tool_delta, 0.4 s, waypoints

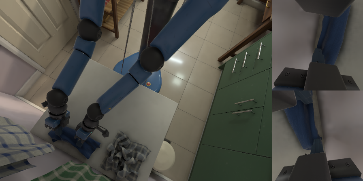R -336 690 -17, -24 74 -63, -34 -67 -66, 0. L -225 690 -70, -44 64 -63, 29 77 57, 0. Base. Camera 1521, 8 95 30, 100 -8 0

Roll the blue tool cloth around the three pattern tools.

R500500500 L500502502 B500500500
